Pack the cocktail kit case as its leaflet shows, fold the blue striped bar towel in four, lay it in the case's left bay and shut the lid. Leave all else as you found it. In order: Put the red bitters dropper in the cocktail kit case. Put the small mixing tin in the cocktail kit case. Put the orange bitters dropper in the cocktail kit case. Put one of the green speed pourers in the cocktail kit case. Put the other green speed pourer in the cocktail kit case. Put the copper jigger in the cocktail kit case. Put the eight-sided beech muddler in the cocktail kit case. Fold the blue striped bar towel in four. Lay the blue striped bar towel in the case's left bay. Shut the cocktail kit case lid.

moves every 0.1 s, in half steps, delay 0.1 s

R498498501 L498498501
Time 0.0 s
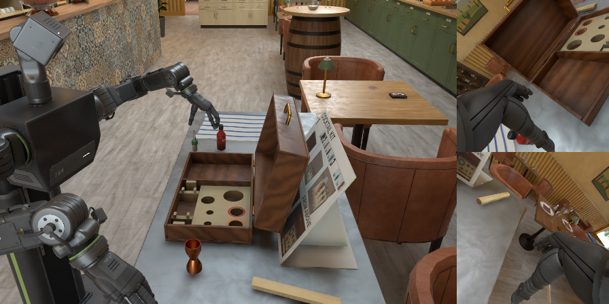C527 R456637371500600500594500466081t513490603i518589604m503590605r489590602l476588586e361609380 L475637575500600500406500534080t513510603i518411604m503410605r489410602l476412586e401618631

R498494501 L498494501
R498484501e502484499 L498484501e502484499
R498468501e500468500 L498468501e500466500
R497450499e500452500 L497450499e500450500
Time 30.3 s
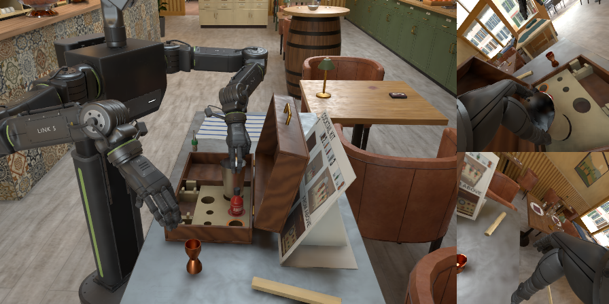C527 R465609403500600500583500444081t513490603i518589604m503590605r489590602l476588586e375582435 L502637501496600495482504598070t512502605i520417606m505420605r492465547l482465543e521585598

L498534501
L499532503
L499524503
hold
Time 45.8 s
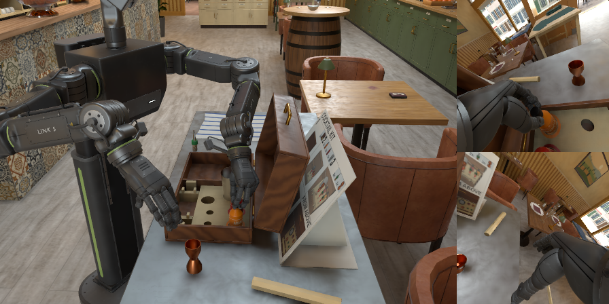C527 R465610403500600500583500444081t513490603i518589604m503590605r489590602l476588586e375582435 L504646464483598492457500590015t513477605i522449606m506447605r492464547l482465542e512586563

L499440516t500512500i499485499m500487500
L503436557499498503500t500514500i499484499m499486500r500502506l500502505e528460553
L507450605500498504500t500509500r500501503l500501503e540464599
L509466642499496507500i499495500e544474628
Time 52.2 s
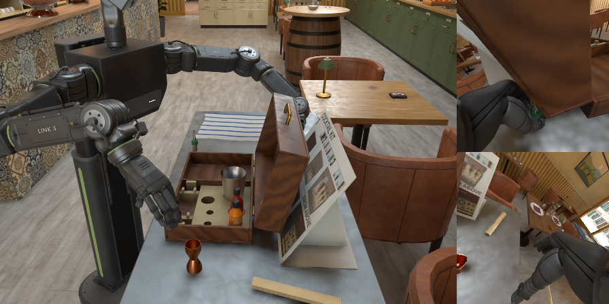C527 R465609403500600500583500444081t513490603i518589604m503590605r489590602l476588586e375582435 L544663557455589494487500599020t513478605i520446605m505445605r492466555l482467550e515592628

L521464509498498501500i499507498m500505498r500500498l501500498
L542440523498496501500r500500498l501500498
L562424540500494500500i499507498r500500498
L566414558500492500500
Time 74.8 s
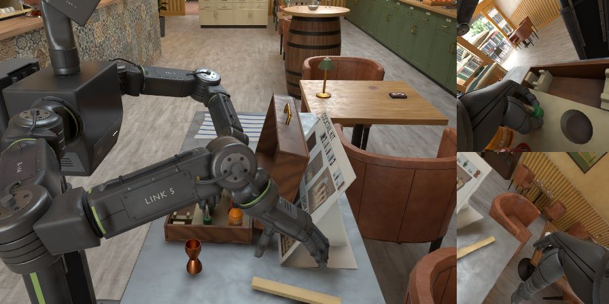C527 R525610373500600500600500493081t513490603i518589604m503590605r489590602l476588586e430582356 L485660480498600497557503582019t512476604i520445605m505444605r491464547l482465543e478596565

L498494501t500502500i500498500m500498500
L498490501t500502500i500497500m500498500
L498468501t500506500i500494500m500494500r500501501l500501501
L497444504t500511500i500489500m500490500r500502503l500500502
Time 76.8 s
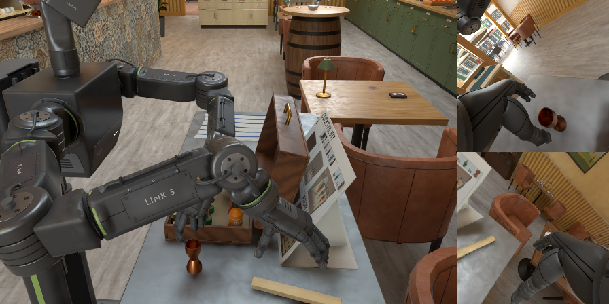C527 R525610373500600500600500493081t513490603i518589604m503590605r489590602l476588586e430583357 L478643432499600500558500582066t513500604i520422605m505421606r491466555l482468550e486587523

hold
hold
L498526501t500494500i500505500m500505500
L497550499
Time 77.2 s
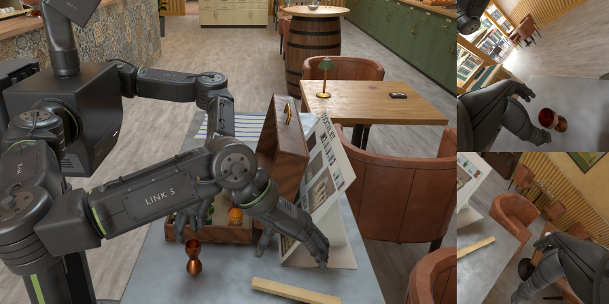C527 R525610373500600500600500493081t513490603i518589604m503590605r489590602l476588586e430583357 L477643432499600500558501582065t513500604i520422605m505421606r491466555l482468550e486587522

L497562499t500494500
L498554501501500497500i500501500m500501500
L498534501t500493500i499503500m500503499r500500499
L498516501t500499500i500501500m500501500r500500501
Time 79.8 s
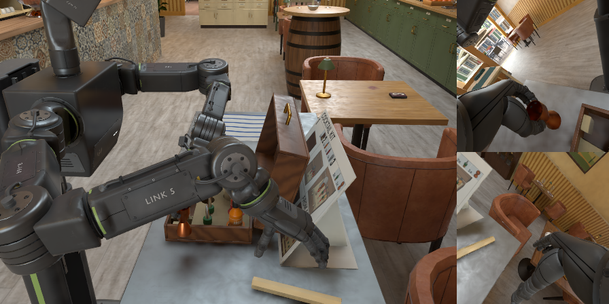C527 R525609373500600500600500493081t513490603i518589604m503590605r489590602l476588586e430582356 L469636448501600500558500582032t513483604i520438605m505438605r492466550l482467544e486579539

L492452631e466482630
L519478637e457502629
L547506633e450522625
L565526624e450530603
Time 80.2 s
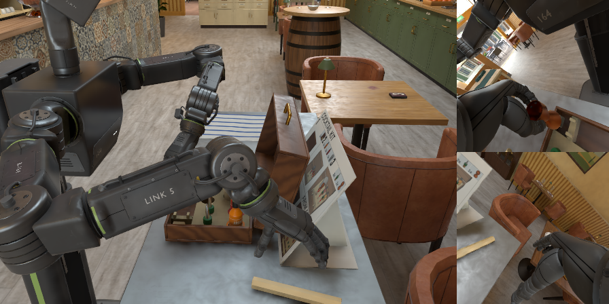C527 R525609373500600500600500493081t513490603i518589604m503590605r489590602l476588586e430582356 L467626469501600499557500582032t513483604i520438605m505438605r492465548l482466543e481574561

L573540613501500502500e452534586
L571546601e461532563
L552550574
L531552547
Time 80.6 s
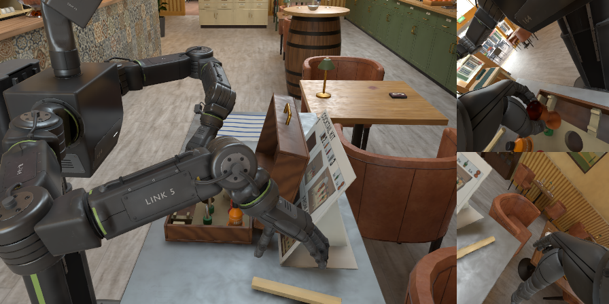C527 R525609373500600500600500493081t513490603i518589604m503590605r489590602l476588586e430583357 L479632489500600499557501582032t513483604i520438605m505438605r492465548l482466543e473580577

L512540523
L505522509
hold
hold
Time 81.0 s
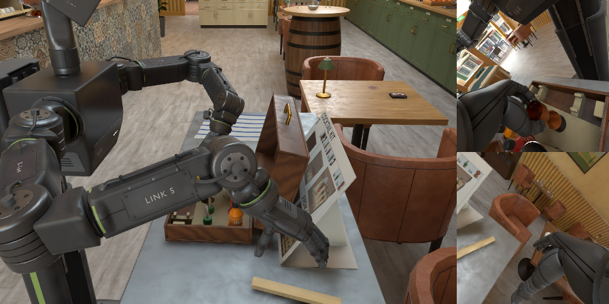C527 R525609373500600500600500493081t513490603i518589604m503590605r489590602l476588586e430582356 L483639495500600499557501582032t513483604i520438605m505438605r492465548l482466543e470584580

hold
L498516501
L499530503497500499500
L497538504
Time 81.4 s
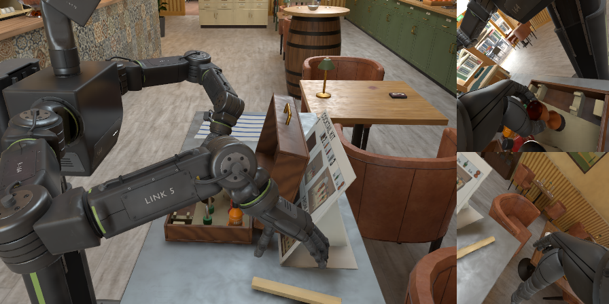C527 R525609373500600500600500493081t513490603i518589604m503590605r489590602l476588586e430582356 L483641495500600500558500582032t513483604i520438605m505438605r492465548l482466543e470584580

L497534504
L498530501
L498530501
L498534501
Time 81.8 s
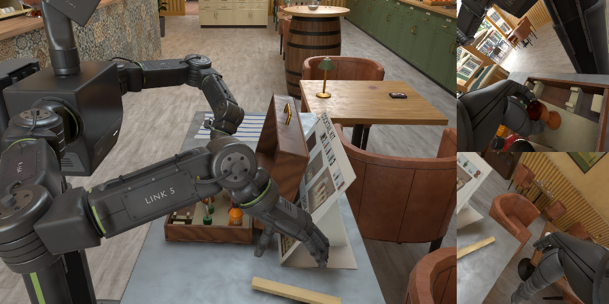C527 R525609373500600500600500493081t513490603i518589604m503590605r489590602l476588586e430582356 L483647495500600499557501582032t513483604i520438605m505438605r492465548l482466543e470587580

L498532501e503510494
L498524501
hold
L497504504
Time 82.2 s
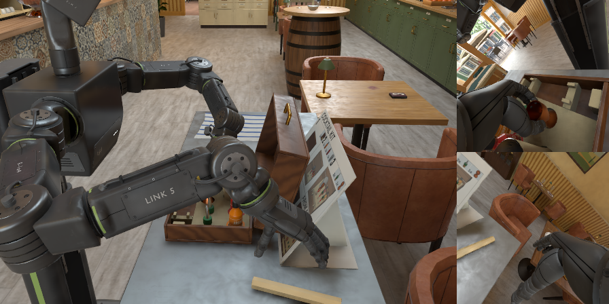C527 R525609373500600500600500493081t513490603i518589604m503590605r489590602l476588586e430582356 L483652495500600499558501582032t513483604i520438605m505438605r492465548l482466543e471590579

hold
hold
L498500501
hold
Lt500487497i499508498m500506498r500499499l500499500
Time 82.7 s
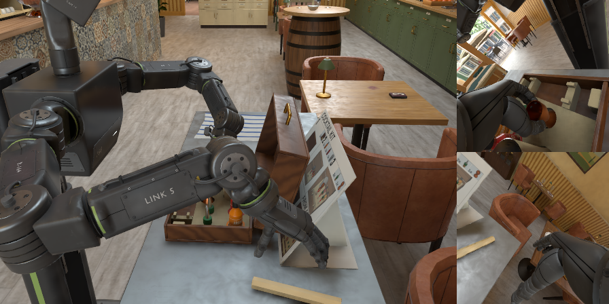C527 R525609373500600500600500493081t513490603i518589604m503590605r489590602l476588586e430582356 L483652495500600499558501582032t513483604i520438605m505438605r492465548l482466543e471590579

Lt500496500i500503500m500502500
L498498501t500501500i500499500m500499500r500501500l500501500
Lt500501500i500498500r500501501l500501500
L499496503t500501500i500498500m500498500
Lt500502500i500498500m500498500
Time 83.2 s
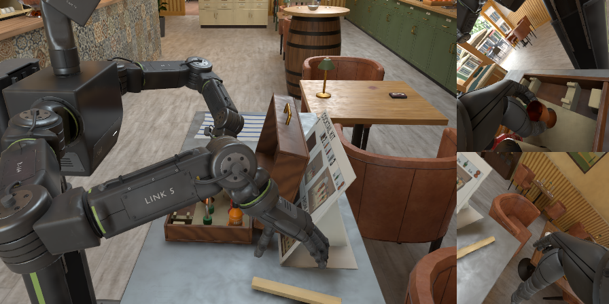C527 R525609373500600500600500493081t513490603i518589604m503590605r489590602l476588586e430582356 L483652495500600499558501582035t513485604i520436605m505437605r492466548l482466543e471590579

L498492501t500506500i500495500m500494500r500500501l500500501
L496478502r500500503l501501502
L496460502t500504500m500497500l501501504
L496450502
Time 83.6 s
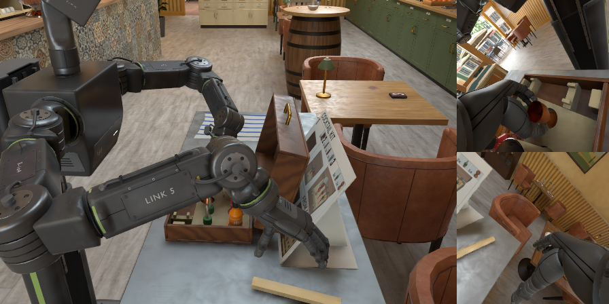C527 R525609373500600500600500493081t513490603i518589604m503590605r489590602l476588586e430582356 L483651495500600499558501582044t513489604i520432605m505432605r492466549l482467544e471589579

L498452501r500499503
L498466501r500500503l500500501
Ll500500501
Ll500500501
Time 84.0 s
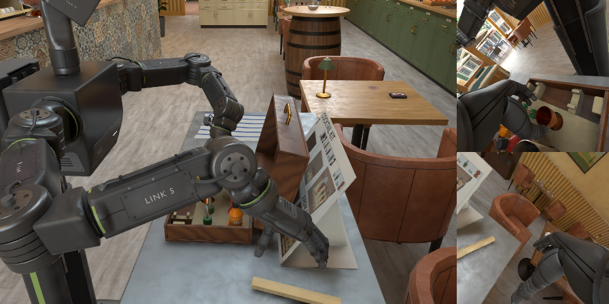C527 R525609373500600500600500493081t513490603i518589604m503590605r489590602l476588586e430582356 L483643495500600499557501582047t513490604i520431605m505431605r492465553l482467547e470586580

Lr500500501l500500501
Lr500500501l500500502
hold
Rr500499500 Lr500501501
Ri501500500m501500500r500483501l501493503
Ri502500500r501456489l503469505
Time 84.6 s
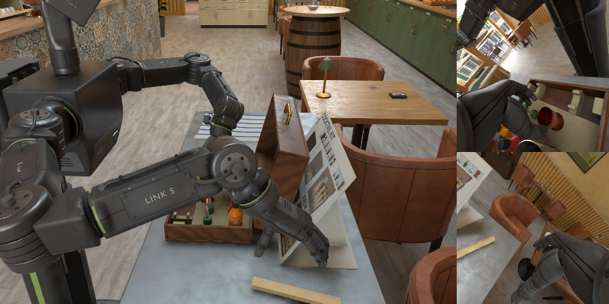C527 R525609373500600500600500493081t513490603i518589604m503590605r489589602l476588586e430582356 L483643495500600499557501582047t513491604i520431605m505431605r492466555l482467550e470586580

Rm502500500r502447464l506449489
Rr502464455l505454465
Rr501487465l504476460
Rl501496475
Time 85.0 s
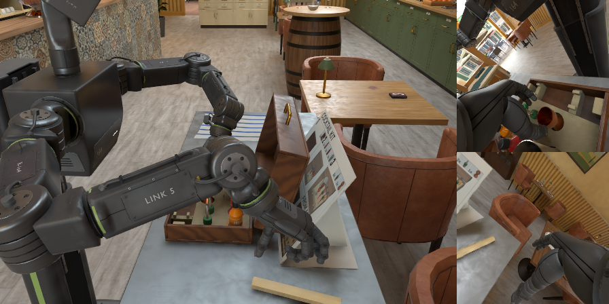C527 R525609373500600500600500493081t513490603i520589604m505590605r491534564l483533567e430582356 L483643495500600499557501582047t513491604i520431605m505431605r492467555l482467550e470586580

Rl500500493
R498502505500498500500t500502501i500495501m500497500l500501497
R502518517502486499500t500508501i500489501m500492500r500500499
R508538532501470497500t500511501i500486501m500488500
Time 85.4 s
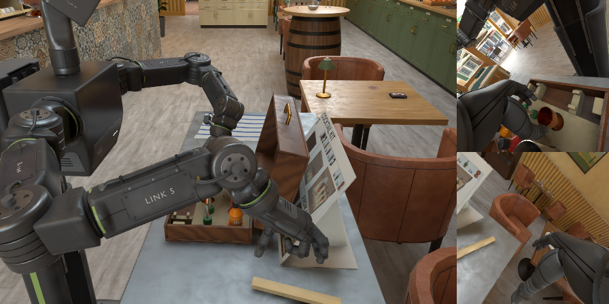C527 R525610374500600500600500494081t513490604i520586605m505588605r491534556l482533551e430582356 L483643495500600499557501582047t513491604i520431605m505431605r492467555l482467550e470586580

R514556544503456496500t500512501i500488500m500488500
R516566552502446495500t500512500i500490500m500488500
R518570556503442494500t500510500i500496500m500495500
R516572557503440494500t500504500i500497500m500495500
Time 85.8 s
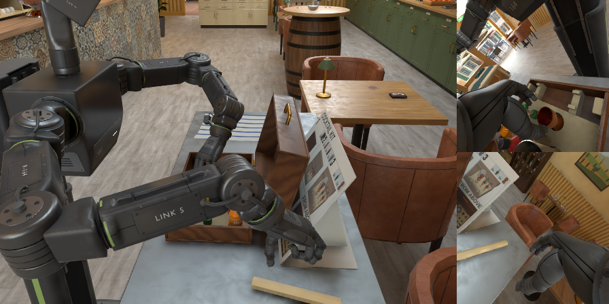C527 R527620381501600501598498520054t513505605i520571606m505573605r491534555l482533550e432585357 L483643495500600499557501582047t513491604i520431605m505431605r492467555l482467550e470586580

R518572556504440495500t500501500i500499500m500499500
R518570556503440496500t500510499i500494499m500494499r500500499l501500499
R517570554502440495500t500501500i500499500m500498500r501500500l501500500
R515570555502442495500t500508500i500496500m500495500
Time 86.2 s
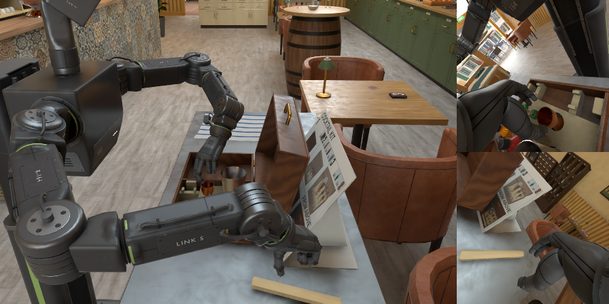C527 R531632391503600504584496554043t513512604i520567605m505569605r491534555l482533549e437591360 L483643495500600499557501582047t513491604i520431605m505431605r492467555l482467550e470586580

R516570557503442494500t500497500i500502500m500500501r500500501
R516570557503440494500
R518570556502440495500m500502500
R517570554502444495500
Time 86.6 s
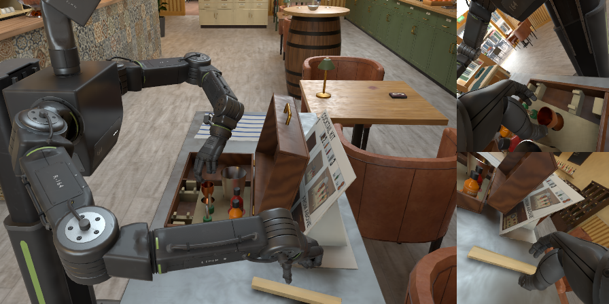C527 R534645400504600507560492579044t513511604i520568605m505568606r492534556l482533550e446599367 L483643495500600499557501582047t513491604i520431605m505431605r492467555l482467550e470586580

R513560547503452496500
R509546538503462496500
R506526524501476497500
R502512512
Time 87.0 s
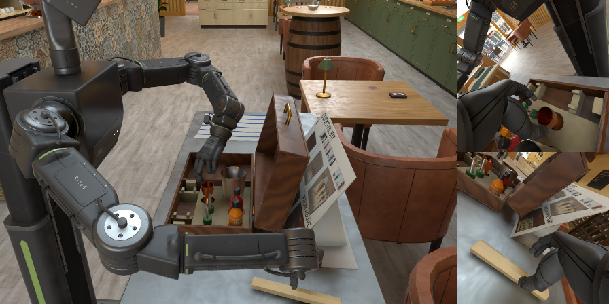C527 R537655408503599510536489593046t513510604i520568605m505569605r492534556l482533550e455605378 L483643495500600499558501582047t513491604i520431605m505431605r492467555l482467550e470586580

hold
hold
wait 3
R496496502
hold
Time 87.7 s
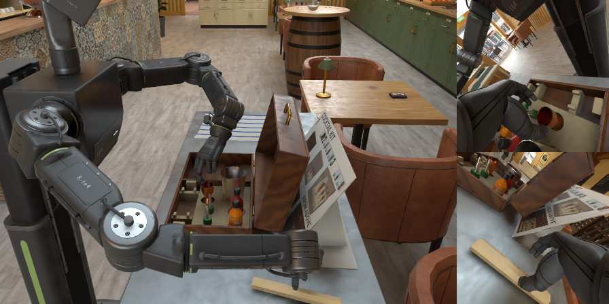C527 R537656409503599510533489594046t513510604i520568605m505569605r492534556l482533550e457606380 L483643495500600499557501582047t513491604i520431605m505431605r492467555l482467550e470586580

hold
hold
R495518498t500503500i500497500m500497500
R491536496t500506500i500498500m500498500r500500499e504510507
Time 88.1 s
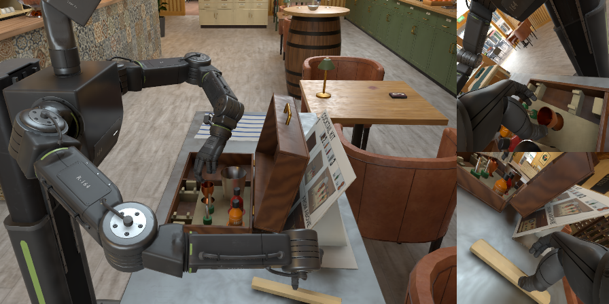C527 R537656409504599510533489594046t513510604i520568605m505569605r492534556l482533550e457606380 L483643495500600499557501582047t513491604i520431605m505431605r492467555l482467550e470586580

R491552496t501515498i500493500m500493499r500500498l500500499
R495554498t500504500i500498500m500498500r500500499l500499500
R496546500t500497500i501500500r500500501
R498534501i500502500m500502500r500500501l500500501
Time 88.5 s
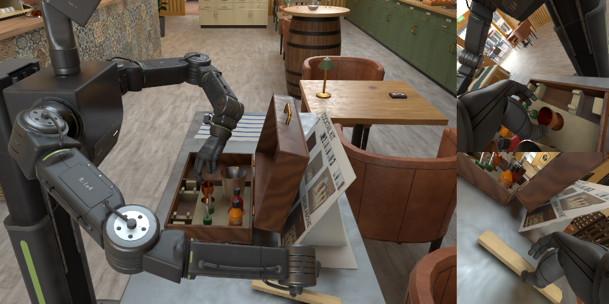C527 R536665408503599510533489594032t513519604i520563605m505564605r492534555l482533549e457608382 L483643495500600499557501582047t513491604i520431605m505431605r492467555l482467550e470586580

R496520502
Ri500501500
R497502499
hold
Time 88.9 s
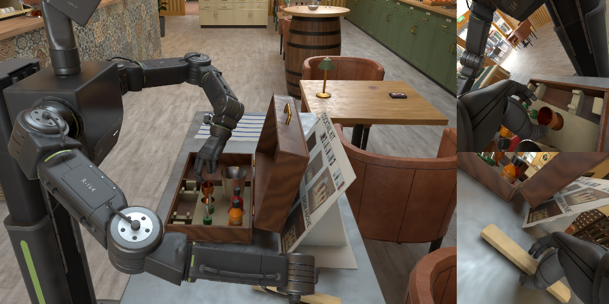C527 R536669409503599510533489594039t513514604i520565605m505566605r492534555l482533550e458610384 L483643495500600499557501582047t513491604i520431605m505431605r492467555l482467550e470586580

hold
hold
R496498502t500505500i500495500m500495500
Rt500511500i500489500m500489500
Rt500512500i500488500m500489500
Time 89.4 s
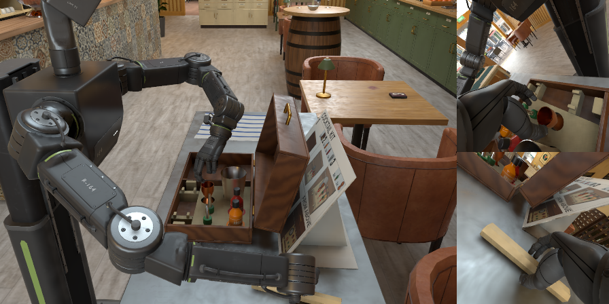C527 R536669408504599510533489594035t513516604i520563605m505563605r492534555l482533550e458610384 L483643495500600499557501582047t513491604i520431605m505431605r492467555l482467550e470586580

Rt500510500i500490500m500489500
Rt500505498i499499499m500499499l500500499
Rt502518494i498494497m499494496r500500498l500500498
Rt503529487i498488495m499489493
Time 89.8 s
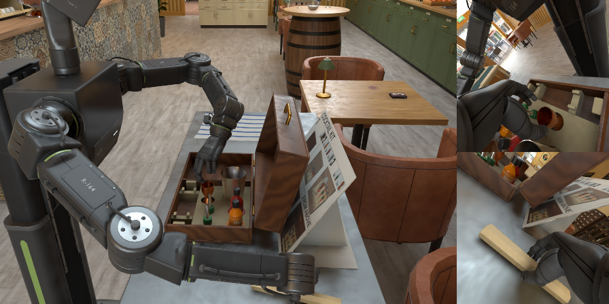C527 R536669408504599510533489594024t513521605i520557605m505557606r492534555l482533550e458610384 L483643495500600499557501582047t513491604i520431605m505431605r492467555l482467550e470586580

Rt503528488r500500497l501500498
R492482506500496500500t503529488i498484495m500485494l501501498 L496494509500492500500
R478452514500490500500i498483495r500500498 L491484525500476500500
R453428531500476500500r500500498l500500498 L486474541500458500500e454476554
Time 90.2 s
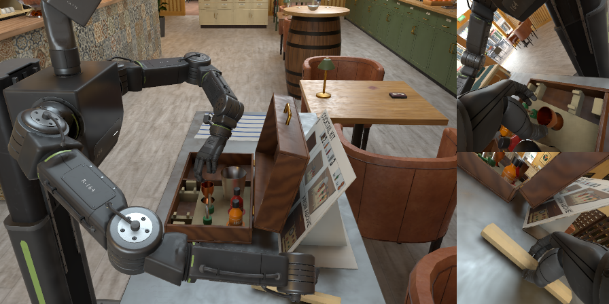C527 R536668409503599510532489594021t513523604i519557605m505557604r492534552l482534547e458610383 L483642496500600499556501583047t513491604i520431605m505431605r492467555l482467550e470586581

R420416553500458500500i499484495r500500498l500500498 L482468552500446500500
R397418570500444500500e469468453 L485468558500438500500
R384420576500436500500r500500498l500500498e478450457 L490474559500436500500
R383422579501434502500e489432465 L500482556500436500500
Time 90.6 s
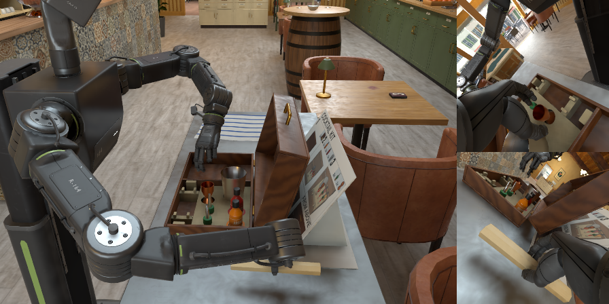C527 R523654418502600510508490599021t513523604i521556605m506557604r492534550l482534545e452606375 L480637505501600499526501597047t513491604i520431605m505431605r492467555l482467550e460582592

R383424579501434502500e498420474 L510488554501436502500
R382424577502434504500r500501498l500501499e505414484 L520496551501436502500
R382424577502432504500e513412495 L529504548501436502500
R382424577502432504500e519418506 L537512544500436500500
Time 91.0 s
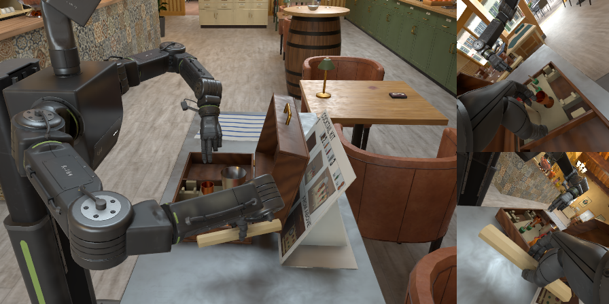C527 R503641431498600509470491595021t513523604i521556605m506557604r492534548l482534544e450593369 L483636514500600500487500599047t513491604i520431605m505431605r492467555l482467550e447580601

R383426579502434504500e525424518 L545518542500436500500e479504511
R391436584501434502500e538428534 L548522540500436500500e482508509
R399456591499434503500r499501499l500501499e552444552 L551526541500438500500e489510506
R413484602499434503500e570458578 L546524537500442500500
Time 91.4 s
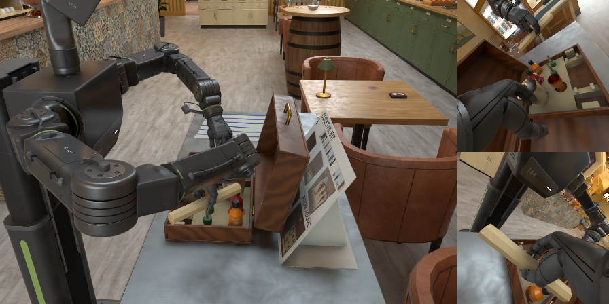C527 R484629445494600508435490576021t513523604i521556605m506557604r492534548l482535543e454579371 L491639521500600500451500587047t513491604i520431605m505431605r492467555l482467550e441581604

R430514613499434503500e583476603 L541520531502450499500
R448540622501432502500e593490634 L529514521502464499500
R460562627501434502500e589510654 L515508512
R468576629503436501500e578514676
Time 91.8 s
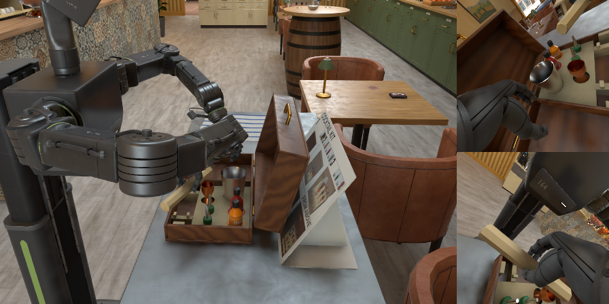C527 R472632464491599504411490545021t513523604i521556605m506557604r491535547l481536542e467574387 L497642527500600500429500570047t513491604i520431605m505431605r492467555l482467550e440582604

R471582626503438501500e560524681
R478578604502448499500e539534656
R482572570502466499500e521542609
R489558535502482499500
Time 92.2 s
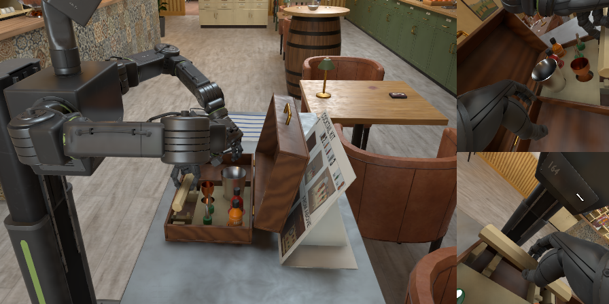C527 R468646485488599500401489512021t513523604i521556605m506557604r491535547l481536542e478577416 L498643527500600500428500569047t513491604i520431605m505431605r492467555l482467550e440583604

R495536512
hold
hold
hold
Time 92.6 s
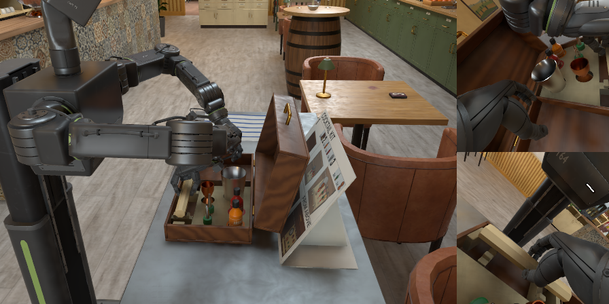C527 R467652488488599500401488507021t513523604i521556605m506557604r491535547l481536542e479582424 L498642527500600500428500569047t513491604i520431605m505431605r492467555l482467550e440582604

hold
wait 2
Rt504529487m498486495r500501500
hold
R498500496 L497498495
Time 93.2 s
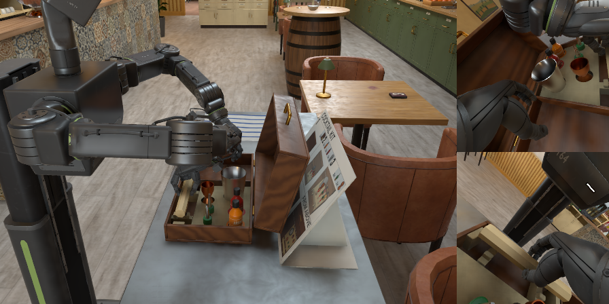C527 R467652488489599500401489507021t513523604i521556605m506557605r491535547l481536542e479582424 L498643527500600500428500569047t513491604i520431605m505431605r492467555l482467550e440583604

R497500495
L497498495
hold
L498498496
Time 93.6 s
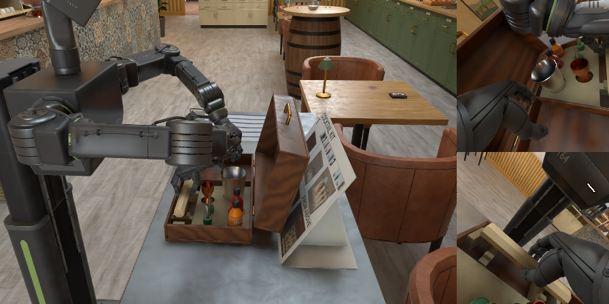C527 R467653487489599500401489507021t513523604i521557605m504557605r491536547l481536542e479583423 L498642527500600500428500569047t513491604i520431605m505431605r492467555l482467550e440583604

hold
hold
R496500502508498498500
R494502505517498498500
R492508506519498497500
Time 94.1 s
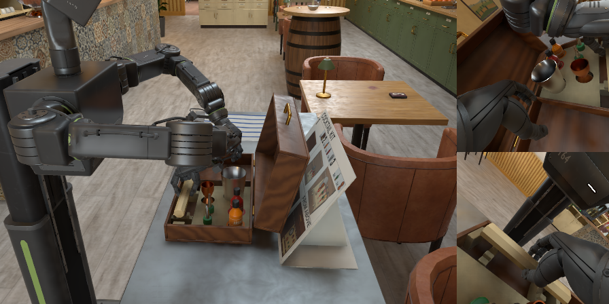C527 R467653488489599502401489506021t513523604i521557605m504557605r491536547l481536542e479583423 L498642527500600500428500569047t513491604i520431605m505431605r492467555l482467550e441583604

R492516502
R496520500504498500500
R499518498
R498512496
